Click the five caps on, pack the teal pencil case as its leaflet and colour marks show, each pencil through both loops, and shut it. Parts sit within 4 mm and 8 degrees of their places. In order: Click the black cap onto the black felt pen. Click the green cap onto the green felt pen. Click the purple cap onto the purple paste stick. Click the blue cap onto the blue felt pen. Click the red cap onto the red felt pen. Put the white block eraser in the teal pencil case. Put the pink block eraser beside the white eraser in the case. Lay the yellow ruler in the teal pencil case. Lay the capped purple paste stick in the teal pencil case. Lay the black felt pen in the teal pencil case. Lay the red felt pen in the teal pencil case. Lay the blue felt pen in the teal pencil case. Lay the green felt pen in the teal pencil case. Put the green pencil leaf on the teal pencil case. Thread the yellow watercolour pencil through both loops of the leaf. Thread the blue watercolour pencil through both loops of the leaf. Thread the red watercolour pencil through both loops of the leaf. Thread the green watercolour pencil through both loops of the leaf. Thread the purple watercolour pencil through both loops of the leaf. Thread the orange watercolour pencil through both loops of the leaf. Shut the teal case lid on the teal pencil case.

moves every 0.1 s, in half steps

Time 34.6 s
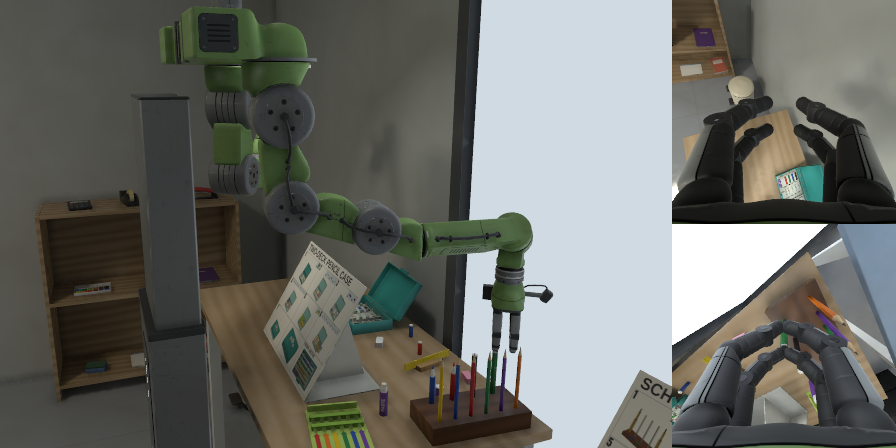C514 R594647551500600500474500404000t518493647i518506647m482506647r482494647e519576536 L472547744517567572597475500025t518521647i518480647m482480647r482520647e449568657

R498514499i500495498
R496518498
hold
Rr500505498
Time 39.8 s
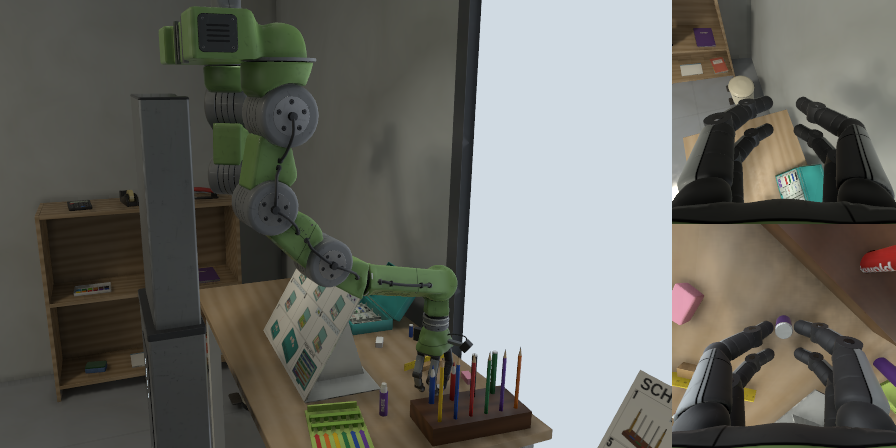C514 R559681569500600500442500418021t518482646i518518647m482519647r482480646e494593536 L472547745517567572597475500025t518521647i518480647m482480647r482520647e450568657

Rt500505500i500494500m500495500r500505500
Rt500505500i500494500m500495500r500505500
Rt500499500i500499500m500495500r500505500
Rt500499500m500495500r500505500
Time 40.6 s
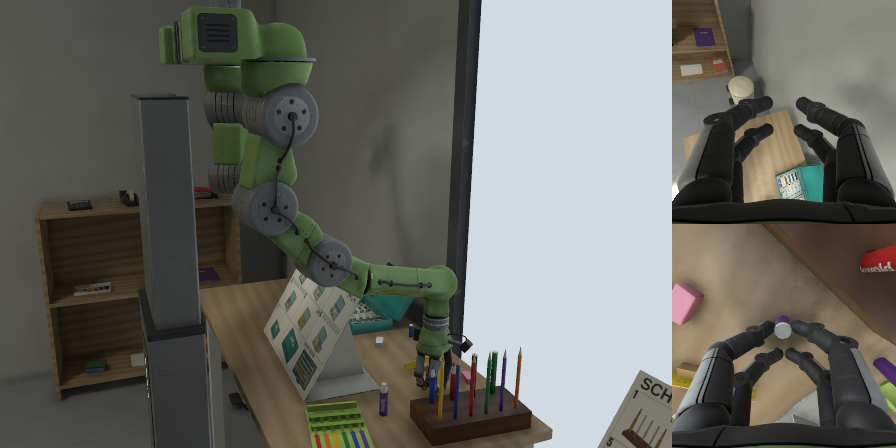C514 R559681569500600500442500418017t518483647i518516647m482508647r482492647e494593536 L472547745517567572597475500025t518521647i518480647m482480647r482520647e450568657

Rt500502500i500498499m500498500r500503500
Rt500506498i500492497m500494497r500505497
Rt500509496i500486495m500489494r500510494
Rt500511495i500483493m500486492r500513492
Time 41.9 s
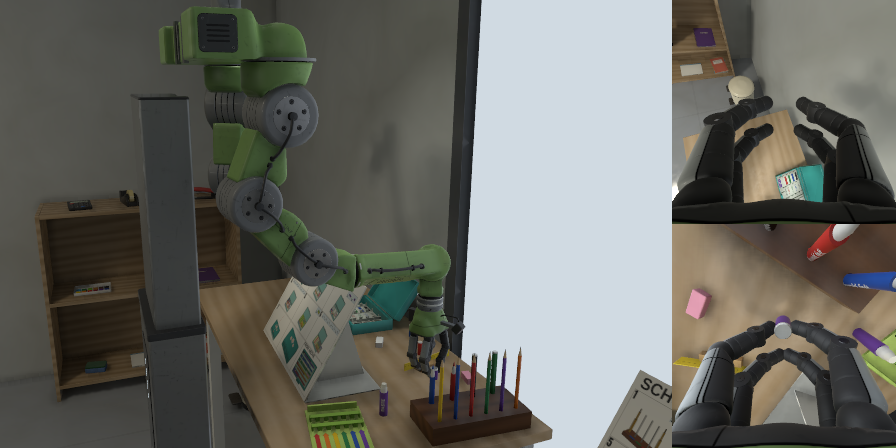C514 R554667566501600500429501429013t518485646i518514647m482505645r482494645e487591533 L472547744517567572597475500025t518521647i518480647m482480647r482520647e450568657

R463458476499536502500
R463462476499538502500
R463468476499538502500
R461472475499538502500
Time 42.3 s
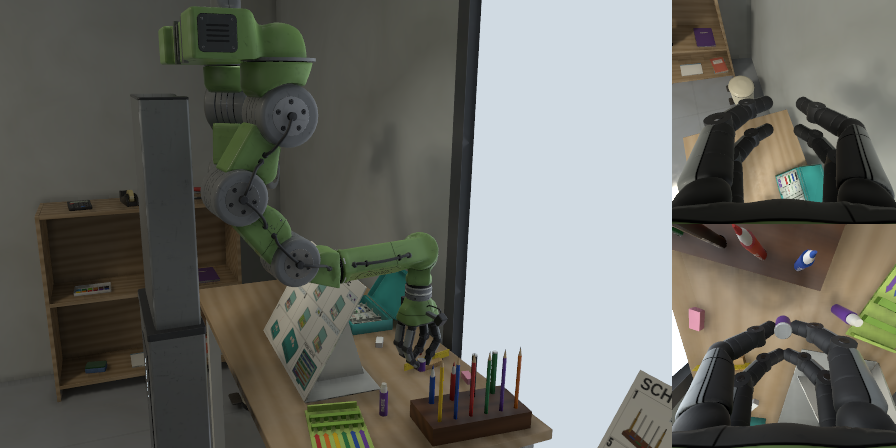C514 R547660562500600500413500450013t518485646i518514647m482505645r482494645e479590528 L472547745517567572597475500025t518521647i518480647m482480647r482520647e450568657

R460478477499536502500
R462482478500536500500
R463488476500536500500
R463492476499536502500
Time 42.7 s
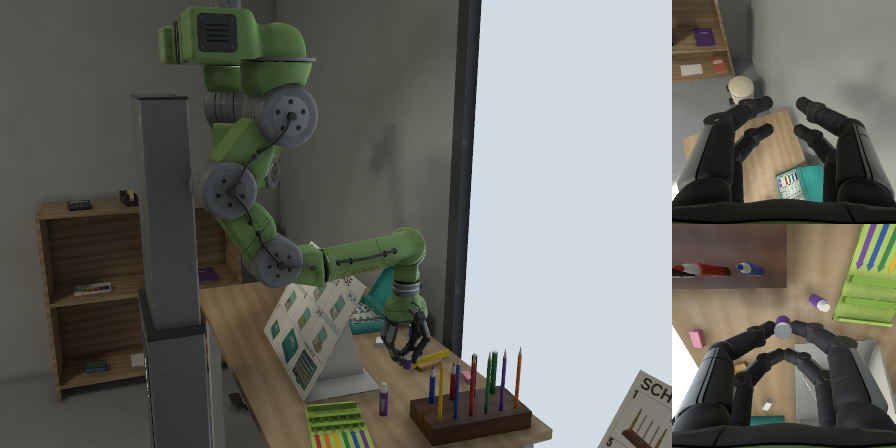C514 R539657557500600500403500474013t518485646i518514647m482505645r482494645e471589524 L472547744517567572597475500025t518521647i518480647m482480647r482520647e450568657

R463498476499536502500
R463502476500536500500
R463504476500534500500
R465506480500532500500
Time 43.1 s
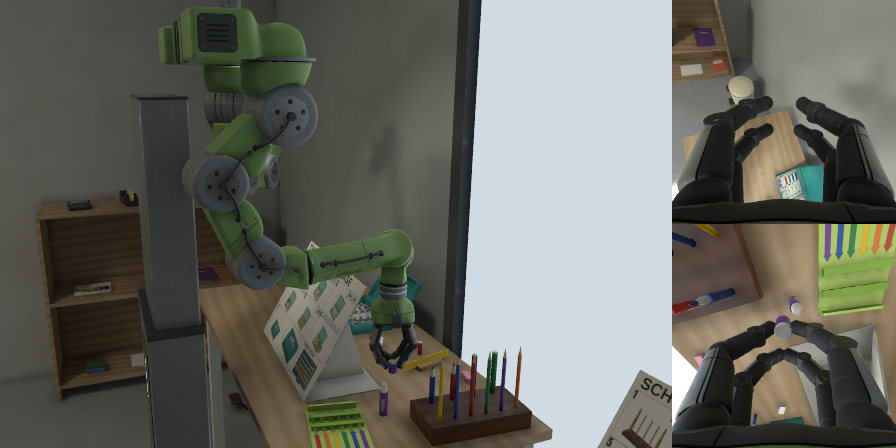C514 R532657553500600500400500499013t518485646i518514647m482505645r482494645e463589521 L472547744517567572597475500025t518521647i518480647m482480647r482520647e450568657

R474504484499524502500
R482504487499516502500
R492502494500508500500
hold
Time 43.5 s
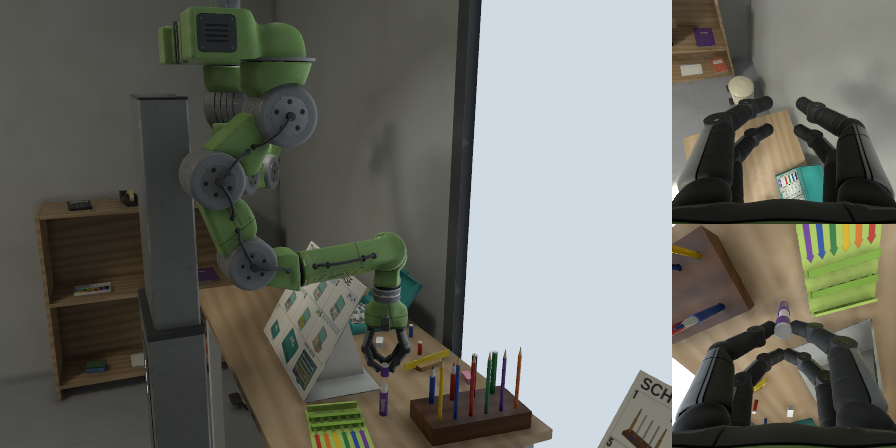C514 R529658551500600500400500509013t518485646i518514647m482505645r482494645e459589519 L472547744517567572597475500025t518521647i518480647m482480647r482520647e450568657

hold
hold
hold
R499498497
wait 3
R499514497
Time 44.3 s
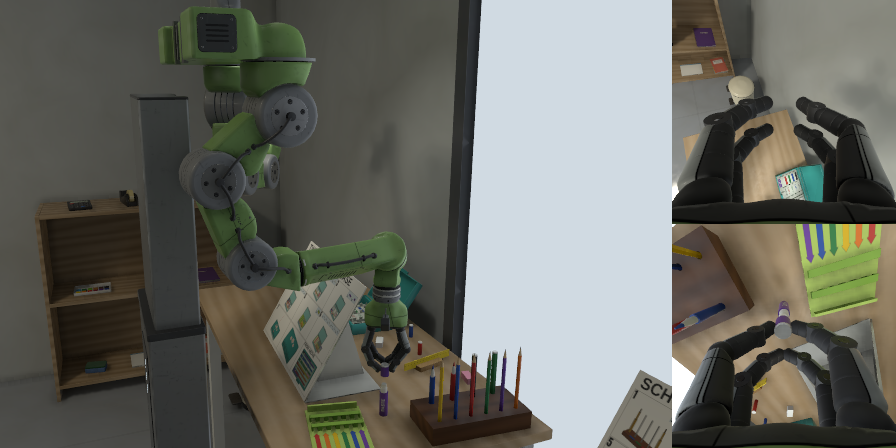C514 R529658551500600500400500509013t518485646i518514647m482505645r482494645e459589519 L472547744517567572597475500025t518521647i518480647m482480647r482520647e450568657

R499526497
R499532497
R498528499
R498526499
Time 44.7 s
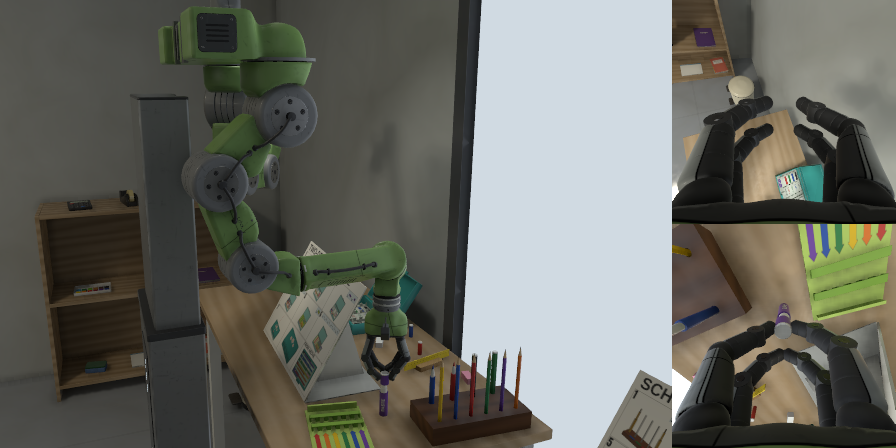C514 R529663551499600500400499509013t518485646i518514647m482505645r482494645e460590519 L472547744517567572597475500025t518521647i518480647m482480647r482520647e450568657

R499524497500500500500
R499516497
hold
hold
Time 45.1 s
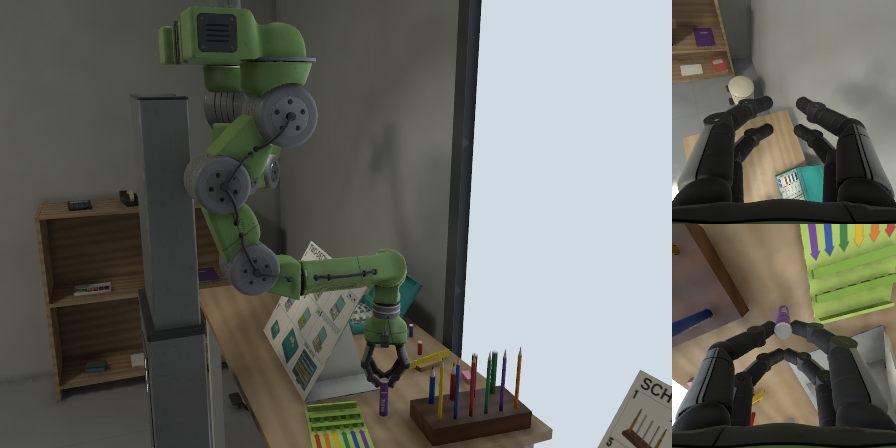C514 R529667551499600499400499509013t518485646i518514647m482505645r482494645e460591520 L472547744517567572597475500025t518521647i518480647m482480647r482520647e450568657

hold
Rt500505498i500492497m500494497r500507497
Rt500499500i500499500m500499500r500501500
Ri500501500m500501500r500499500
Rt500499500i500502500m500501500r500498500
Rt500499500i500502500m500502500r500498500
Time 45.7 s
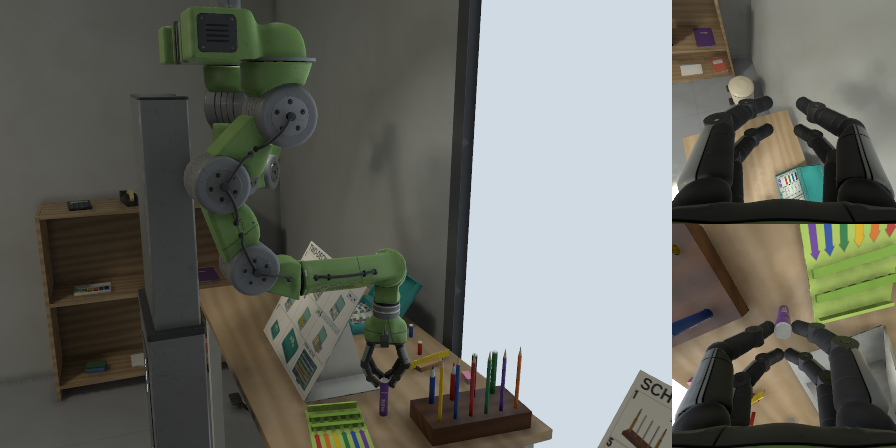C514 R529667551499600499400499509017t518483647i518516647m482507646r482492646e460591520 L472547744517567572597475500025t518521647i518480647m482480647r482520647e450568657

Rt500497500i500503500m500502500r500497500
Rt500493500i500507500m500512500r500488500
Rt500495500i500505500m500513500r500488500
Rt500498500r500490501
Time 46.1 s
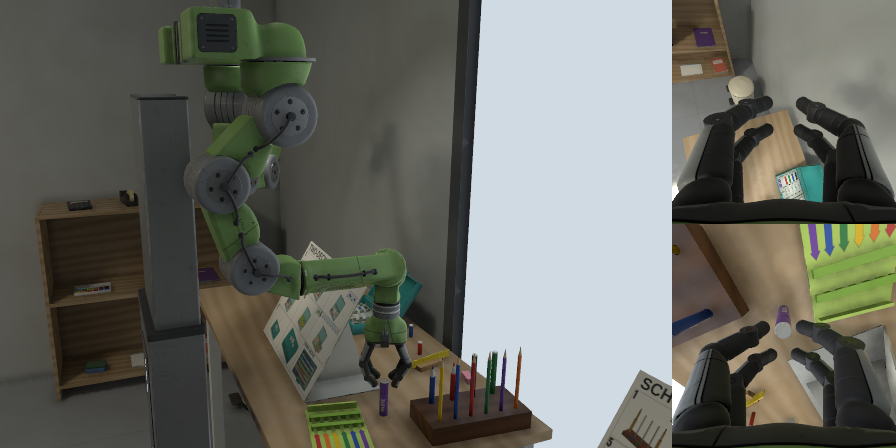C514 R529667551499600499400499509029t518477647i518522647m482518646r482482646e460591520 L472547744517567572597475500025t518521647i518480647m482480647r482520647e450568657

Rt500501500m500506501
hold
hold
R498488499t500505500i500494500m500495500r500505500
R498476499
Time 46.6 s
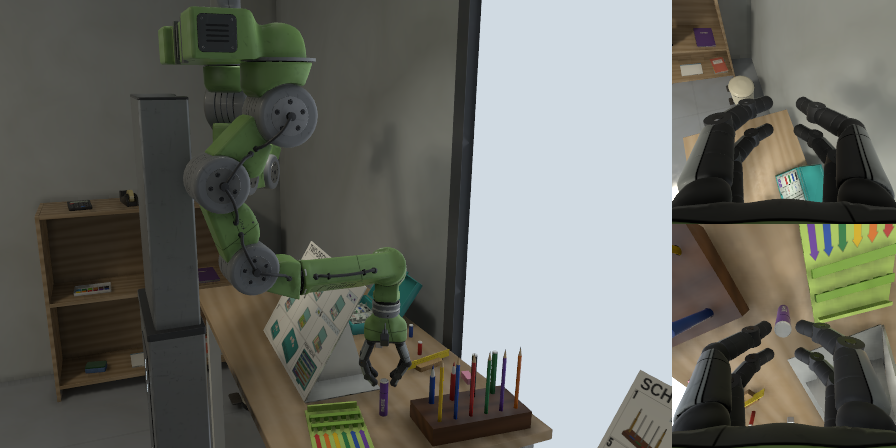C514 R529665551500600500400500509023t518480647i518520647m482519647r482481647e460591520 L472547744517567572597475500025t518521647i518480647m482480647r482520647e450568657

R501470498t500505500i500494500m500494500r500506500
R499476497t500505500i500494500m500495500r500506500
Rt500505500i500494500m500495500r500506500
R498500499t500505500i500494500m500494500r500506500
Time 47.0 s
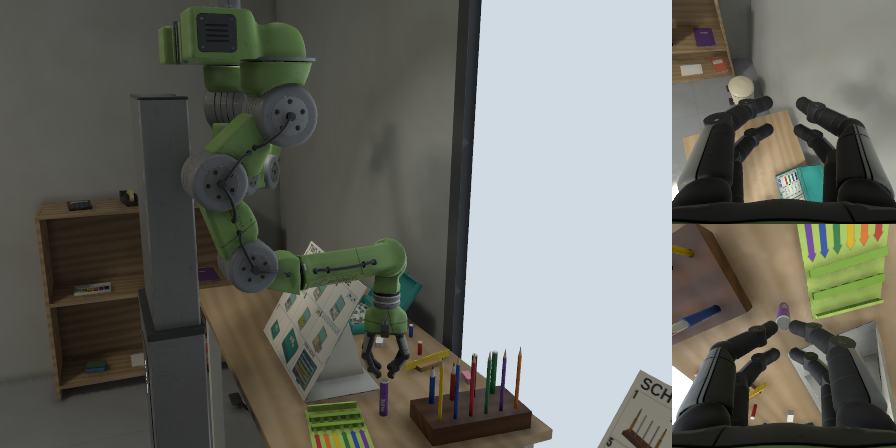C514 R529661551500600500400500509010t518487647i518512647m482513647r482488647e459590519 L472547744517567572597475500025t518521647i518480647m482480647r482520647e450568657

Rt500505500i500494500m500494500r500506500
Rt500505500i500494500m500494500r500506500
R499500497503500499500t500505500i500494500m500494500r500506500
Rt500505500i500496499
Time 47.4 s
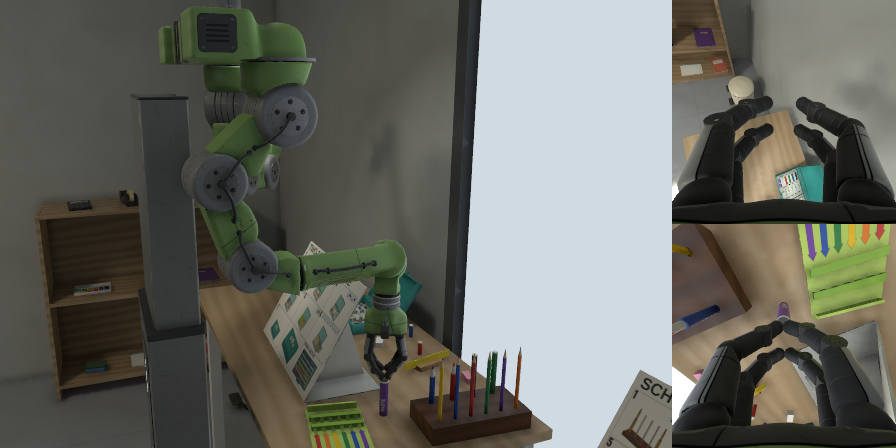C514 R529662551500600500400500509000t518492647i518507648m482507647r482493648e459590519 L472547744517567572597475500025t518521647i518480647m482480647r482520647e450568657

Rt500503499i500495498m500495498r500505498
Rt500507497i500489495m500489495r500511495
Rt500504498i500492497m500492497r500508497
Rr500507497
Rm500493497
hold
R499504497i500494497
R499508497m500494497r500506497
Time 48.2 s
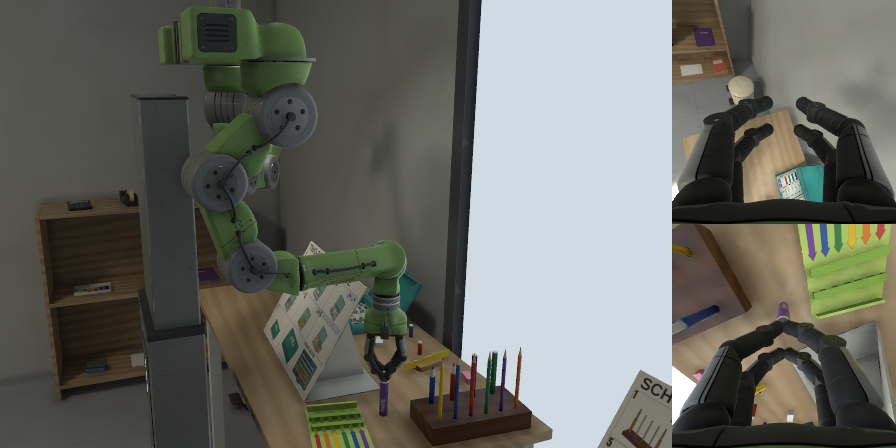C514 R529662551500600501400500509000t518493647i518506647m482506647r482494647e459590519 L472547744517567572597475500025t518521647i518480647m482480647r482520647e450568657

R501514498t500503498
R498518499t500505498i500492497m500491496r500509496
R496518498t500509496i500487494m500486493r500514493
R497516497t500511495i500484493m500483492r500517492
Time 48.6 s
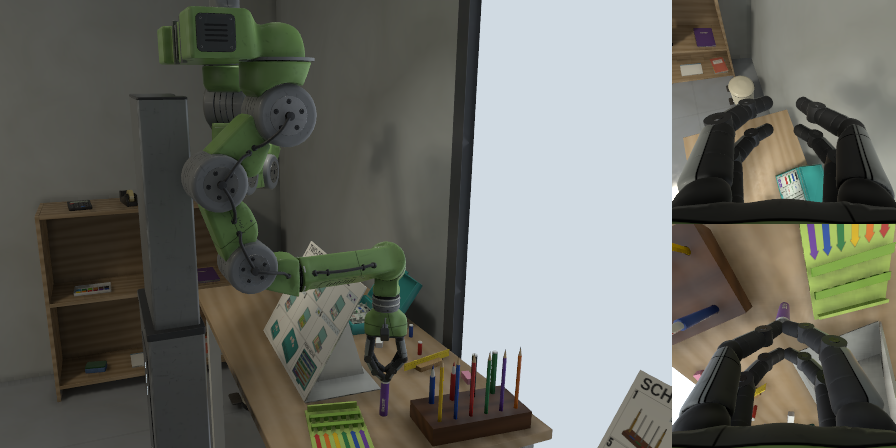C514 R529663552500600500400500509000t518493646i518505646m482506647r482495647e460590519 L471547745517567572597475500025t518521647i518480647m482480647r482520647e450568657

Rt500511495
hold
hold
hold
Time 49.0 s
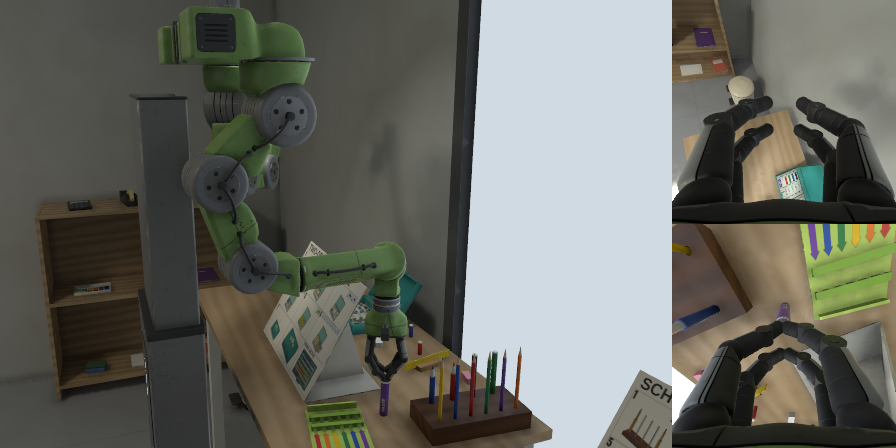C514 R529663552501600500400501509000t519494646i518504646m482506647r482495647e460591519 L471547745517567572597475500025t518521647i518480647m482480647r482520647e450568657

R497492497r500516492
R503468497t500505498i500492496m500491495r500509495
R534444502t500494499i500505499m500504498r500495498
R559436505500502500500t500487500i500515500m500514499r500486499
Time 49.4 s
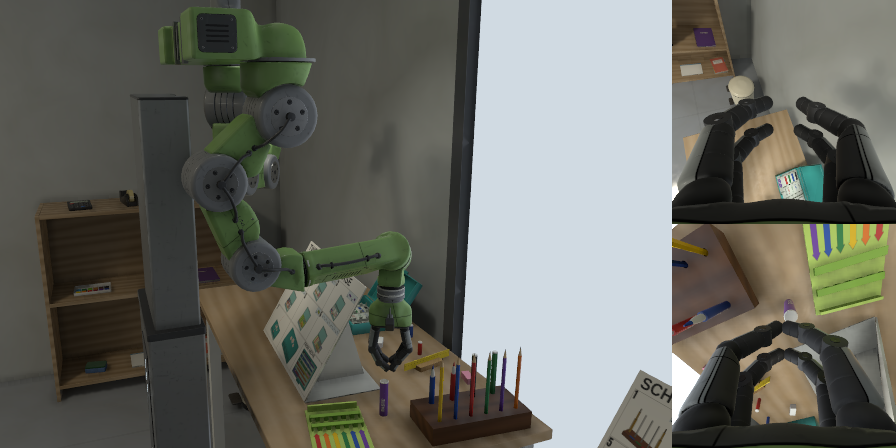C514 R533656552500600500400500509000t519491646i518506645m482507646r482493646e461589520 L472547744517567572597475500025t518521647i518480647m482480647r482520647e450568657

R580434504t500487501i500515501m500514501r500486501
R588436501497502501500m500511501r500489501
R592438496
R591440489497502501500m500502500
